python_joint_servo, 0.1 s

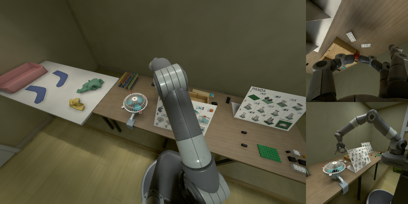R joints -46 47 -21 77 -27 64 -21, 683 278 192, 27 -29 -92, 75 66 1, 8, tips 0 -18 157, 30 98 175, 0 13 160, -30 98 175. Torso joints 809. Base. Camera 11 181 850, 58 20 -79, 32 -95 0
arm.servo_j([-0.806, 0.815, -0.364, 1.341, -0.475, 1.113, -0.363])
arm.gripper.move(0.008)
arm.move_thumb(0.000, -0.018, 0.157)
arm.move_index(0.030, 0.098, 0.175)
arm.move_middle(0.000, 0.013, 0.160)
arm.move_ring(-0.030, 0.098, 0.175)
torso.move(0.809)
base.move(0.000, 0.000, 0.000)

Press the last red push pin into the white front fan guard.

arm.servo_j([-0.887, 0.803, -0.366, 1.331, -0.505, 1.186, -0.328])
arm.gripper.move(0.000)
arm.move_thumb(0.000, -0.005, 0.150)
arm.move_index(0.030, 0.098, 0.176)
arm.move_middle(0.000, -0.007, 0.147)
